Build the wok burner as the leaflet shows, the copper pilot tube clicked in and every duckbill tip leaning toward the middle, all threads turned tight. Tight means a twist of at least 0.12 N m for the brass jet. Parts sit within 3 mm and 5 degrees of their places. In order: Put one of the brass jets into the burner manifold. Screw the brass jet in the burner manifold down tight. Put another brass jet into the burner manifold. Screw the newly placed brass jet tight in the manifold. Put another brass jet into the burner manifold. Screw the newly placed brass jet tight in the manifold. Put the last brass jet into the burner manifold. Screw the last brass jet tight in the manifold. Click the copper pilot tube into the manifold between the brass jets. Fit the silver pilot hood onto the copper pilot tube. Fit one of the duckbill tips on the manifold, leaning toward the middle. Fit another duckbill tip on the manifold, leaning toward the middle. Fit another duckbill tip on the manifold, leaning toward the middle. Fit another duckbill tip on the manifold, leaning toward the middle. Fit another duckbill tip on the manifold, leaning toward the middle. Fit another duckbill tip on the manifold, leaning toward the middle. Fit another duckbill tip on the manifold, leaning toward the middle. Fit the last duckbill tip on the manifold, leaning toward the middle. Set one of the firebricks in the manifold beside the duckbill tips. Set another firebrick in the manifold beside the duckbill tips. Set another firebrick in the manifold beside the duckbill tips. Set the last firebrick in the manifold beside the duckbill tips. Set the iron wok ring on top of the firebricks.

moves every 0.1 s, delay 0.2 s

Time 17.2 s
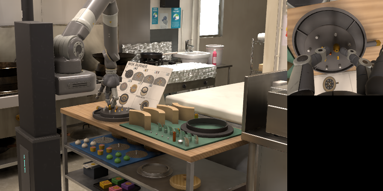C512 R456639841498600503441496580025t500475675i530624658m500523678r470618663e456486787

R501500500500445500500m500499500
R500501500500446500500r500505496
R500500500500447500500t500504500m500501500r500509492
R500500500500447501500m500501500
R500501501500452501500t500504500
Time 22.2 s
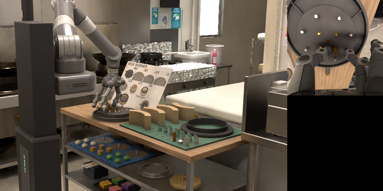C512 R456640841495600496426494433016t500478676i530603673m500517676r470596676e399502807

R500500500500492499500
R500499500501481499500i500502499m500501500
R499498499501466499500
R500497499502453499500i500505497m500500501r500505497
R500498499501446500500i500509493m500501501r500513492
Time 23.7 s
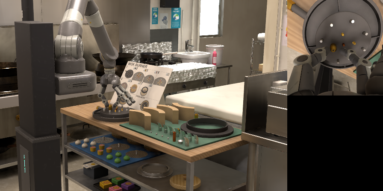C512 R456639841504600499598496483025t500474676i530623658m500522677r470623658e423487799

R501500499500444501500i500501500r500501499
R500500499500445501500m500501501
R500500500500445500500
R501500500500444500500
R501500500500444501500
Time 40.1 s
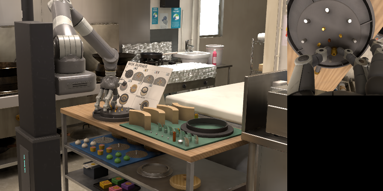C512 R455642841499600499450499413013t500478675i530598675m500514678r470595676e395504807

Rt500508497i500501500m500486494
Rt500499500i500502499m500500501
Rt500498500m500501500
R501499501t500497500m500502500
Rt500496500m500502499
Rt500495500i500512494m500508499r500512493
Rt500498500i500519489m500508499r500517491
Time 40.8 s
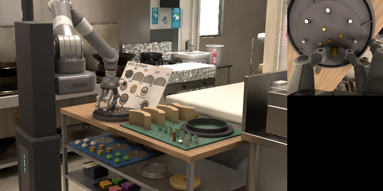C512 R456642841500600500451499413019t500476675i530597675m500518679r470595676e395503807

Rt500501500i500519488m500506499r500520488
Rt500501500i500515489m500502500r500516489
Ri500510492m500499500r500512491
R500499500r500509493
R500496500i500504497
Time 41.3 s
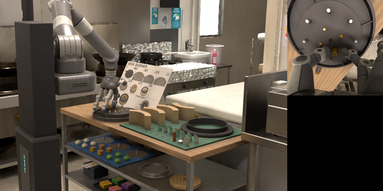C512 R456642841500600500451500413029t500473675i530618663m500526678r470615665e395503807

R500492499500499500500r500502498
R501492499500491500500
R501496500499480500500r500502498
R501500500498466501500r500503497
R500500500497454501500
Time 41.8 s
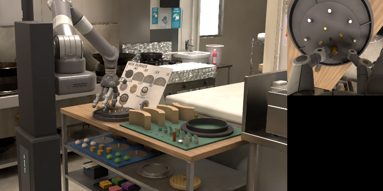C512 R456640841500600500456500410028t500473676i530625657m500524678r470622659e395501806

R501500500498449500500
R500499500500447500500
R499499500500447500500
R500499500500448500500r500504496
R500500499500449500500
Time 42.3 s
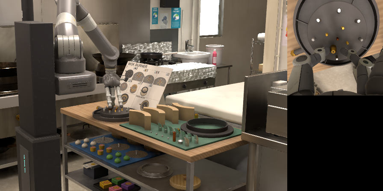C512 R456640841501600497538496408028t500473676i530625657m500524678r470622659e405495804

R500500499500448500500
R500500499500448501500
R500500500500448501500
R501500499500448500500
R500499499501448500500
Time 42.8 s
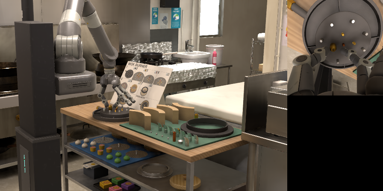C512 R456639841503600499599496483028t500473676i530625657m500524678r470622659e418488800

R500500499500448501500
R501500500500449501500
R501500500500449500500
R500500499500448500500
R500499499500448501500
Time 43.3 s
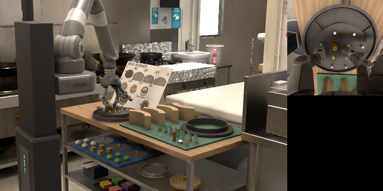C512 R456639841502600503567497575028t500473676i530625657m500524678r470622659e433485795

R501499500500448501500t500502500m500498500r500503498
R501500500500448500500t500504500m500496500
R500501500500449500500m500496500
R500502500501458501500t500504500m500496500
R501503499502469502500t500504500m500501500
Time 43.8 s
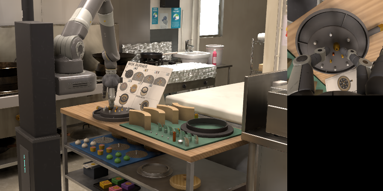C512 R456639841499600503472497596025t500475675i530625657m500523678r470624658e447484791

R501503499502482502500t500501500m500497499r500500501
Rt500502499i500497502m500492498r500495504
Ri500495504r500493506
R500501498499501500500t500502499i500493506m500492498
Ri500492506m500493498
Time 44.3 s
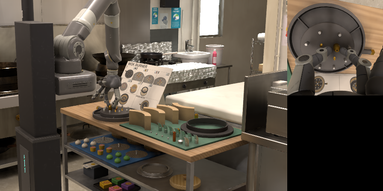C512 R456640842495600505429493570020t500479675i530624658m500522678r470624658e456486788

Ri500492506r500502498
Rr500502498
R501501497500507500500i500496503
R501502497499518500500
R501502497499531500500
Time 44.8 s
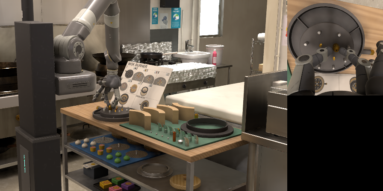C512 R456640842495600505429493570017t500480674i530613666m500520678r470613667e456486788

R501501498499546500500
R501501498499555500500
R501501499500558499500
R500501499500558499500e461499513
R499501499499558500500t500502500m500494499
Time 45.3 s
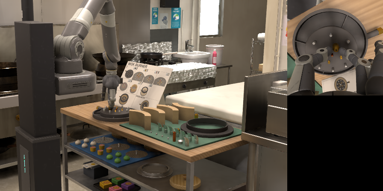C512 R456640842498600506486494599016t500480674i530611668m500519677r470611668e447485791

R499500499499558500500
R500500500500557499500
R499500501500557499500t500503499
R499500502500557499500t500504499
R500501503500557499500
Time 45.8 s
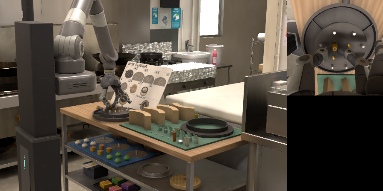C512 R456640841504600503581495558012t500480675i530611668m500515677r470611668e429485797

R502500504500558499500
R503500504500558499500t500504499
R504501504501557499500m500499500
R505501503500557498500
R505501502500557498500
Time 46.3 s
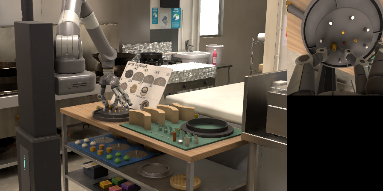C512 R455640841504600497590495456012t500479675i530611668m500514676r470611668e411491802

R506501502500558499500
R505502500500558499500t500506498
R503502499499557499500
R501501499500557500500
R500501499500552500500t500503500m500499500r500503498
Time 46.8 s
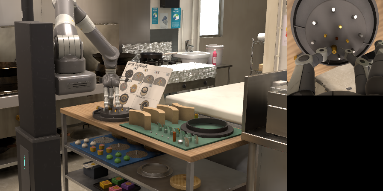C512 R456640842500600494503494400012t500479675i530611668m500514677r470611668e399500806

R500501500500541500500t500499500m500499500r500501500
R499501501500527500500t500496501m500501500e488512502
R499501502500512500500t500495501m500503500
Rt500495500m500503500
Rm500502500
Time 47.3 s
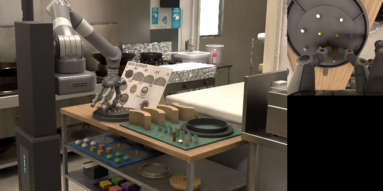C512 R456640841495600495428493430012t500480675i530611668m500515677r470611668e392509809

Rt500499500
hold
hold
R500499501m500500499
hold
Rm500499499
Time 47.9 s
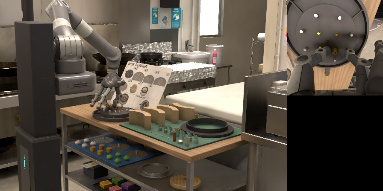C512 R456641841495600496427493432020t500476675i530611668m500519677r470611668e392509809

hold
Rm500499500
hold
R500499500501493499500
R500498499503483498500
R500497499504471497500
R500497499503462498500
R500498500502459499500i500507495m500502501r500506495
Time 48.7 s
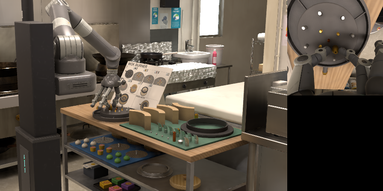C512 R456640842497600497436496423020t500476675i530611668m500519677r470611668e392507808

R500500500501459499500t500499500i500510492m500503501r500510493
R500500499500466500500i500511492m500503501r500510492
R499500499500476500500i500508494r500508494
R500502500500487500500i500505496m500502500
R500505500t500502500i500502498m500497500r500503497
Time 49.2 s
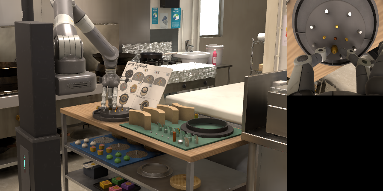C512 R456639841500600500503500400023t500475675i530619661m500521678r470619661e399498805

R500506500t500504500m500496500
R500506500r500501499
R500504499t500499500m500496500
R500502499m500496500
Rm500496500
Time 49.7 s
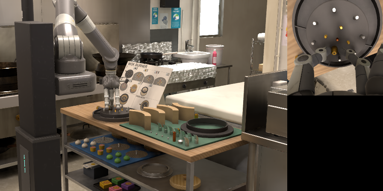C512 R456642842500600500514500401019t500477676i530622660m500519678r470624657e401499805

Rt500501500m500499500
Rt500508498i500501499m500491496r500497503
Rt500513496i500497503m500484493r500493506
Ri500493506r500493506
R500500500500506500500t500512496i500492506m500483493r500492506
R500499499500514500500t500512496i500492506m500482493r500492506
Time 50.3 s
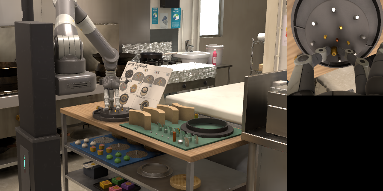C512 R456642842500600500514500401015t500477676i530620661m500515677r470622659e401499806

R500499500500517500500t500513495i500493505m500480491r500492506
R499500500500517500500i500493504r500492505
R499500500501517500500t500514495i500496503m500478490r500492505
R499499500501517500500t500516494i500496502m500475488r500492505
R498499501500517500500t500519493i500496502m500472486r500492505
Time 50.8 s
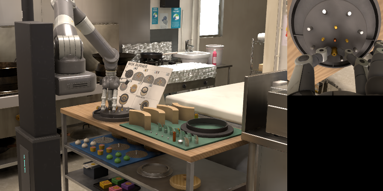C512 R456642841500600500491500400014t500478675i530608670m500515677r470610668e398501806

R498499501500517500500t500520491i500500499m500469483
R498499502500518501500t500521490m500466481
R498499502500517501500i500508495
R497499503501510500500t500520491
R497499503501504500500
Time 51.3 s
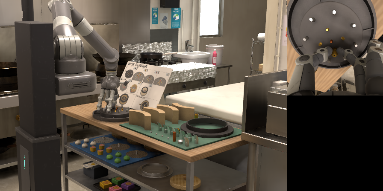C512 R457642841500600500459500409010t500481674i530601675m500514677r470600675e395504807

hold
hold
Rt500510496i500502499m500481491
R496498504t500501500i500501500m500498500
Rt500498500m500501500
Rt500497500m500502500
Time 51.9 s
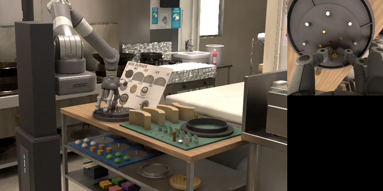C512 R457642841500600500450500413009t500482674i530604673m500513677r470600675e394505807

Rt500496500m500502499
Rt500495500i500505497m500505499r500506497
Rt500493500i500512491m500506499r500514491
Rt500496501i500510493m500506500r500513491
Rt500499501i500514489m500503501r500511492
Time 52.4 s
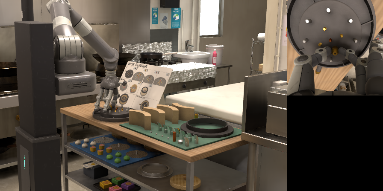C512 R456642842500600500450500413020t500477675i530604673m500520678r470601674e393505807

Ri500513490r500513490
Ri500510492r500511492
Ri500506495
Ri500505496r500503497
hold
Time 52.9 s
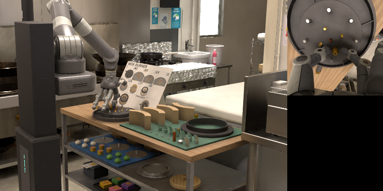C512 R456642842500600500450500413028t500473676i530618663m500525678r470622660e393505807

R500500499i500505496r500503497
Ri500505496r500504496
R500499499
hold
Ri500502498r500505496
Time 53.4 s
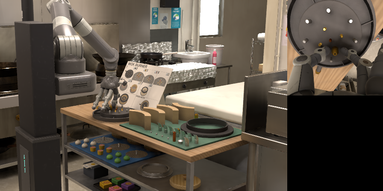C512 R456642841500600500450500413028t500474676i530623659m500525678r470621660e393505807

hold
R501498500r500503497
R501493500
R500492500499494500500r500499500
R500495500498484500500
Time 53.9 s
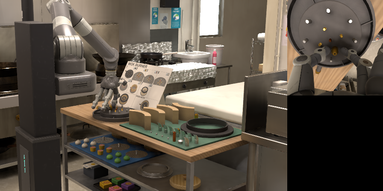C512 R456642841500600500450500413028t500474676i530623659m500525678r470625656e393504807

R500499500498472501500
R500500500498460501500r500501500
R500500500499453500500r500500501
R500500500499451500500r500500501
R500500499500451500500e517488496
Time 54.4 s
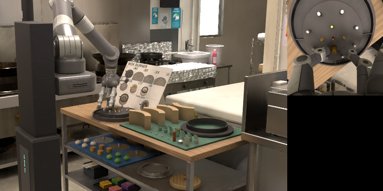C512 R456640841500600497489497401028t500474676i530623659m500525678r470625656e398500806

R500499500500451500500
R500499500500451500500r500501499
R500500499500451500500
R500500499500452500500t500504500i500502498m500495500
R500499499500452500500
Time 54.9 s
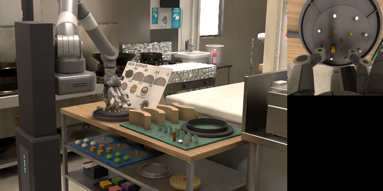C512 R456639841503600498575496434028t500474676i530623659m500525678r470623658e408493803

R500501499500457500500t500505500m500495500
R500503500500467498500t500501500i500502498m500498499r500501499
R500503500500480498500t500503499i500500499m500494498r500499501
R500502499500492499500i500498501m500495498r500497503
Rt500505498i500498502m500494498r500496503
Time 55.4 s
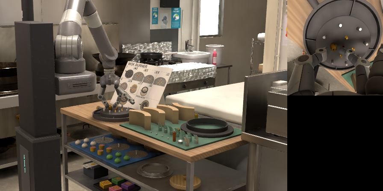C512 R456640841505600501599495511020t500477676i530622660m500520678r470623658e419488799

Rt500505499i500499500r500496503
R501500500i500501499r500497503
R501500500500507500500r500495504
R502501500500518500500r500495504
R502501500500533500500r500497502
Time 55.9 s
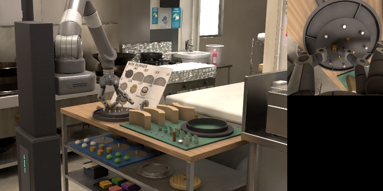C512 R456640841506600501598494519013t500478675i530614666m500514676r470618663e419488799

R502501501500547499500
R502501503500555499500i500503498r500499500
R503501503500558499500r500498501
R504502502500558499500r500497502
R504502500500558499500
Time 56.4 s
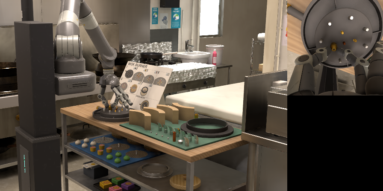C512 R455640841505600497589494454013t500478676i530614666m500513676r470613666e409492802

R504502500500557500500
R503502499499557500500
R501501499499558500500
R500501499500558500500
R499501500500551500500t500501500m500499500
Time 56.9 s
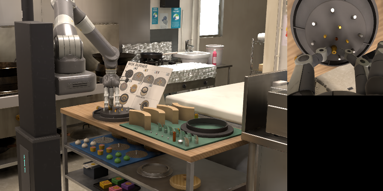C512 R456640842500600494501494400013t500478676i530616664m500514676r470610668e398502807

R499501501500539500500t500499500m500499500
R499500502500525500500t500496500m500501500e489511502
R499500502500511500500t500495500m500502500
Rm500502500
hold
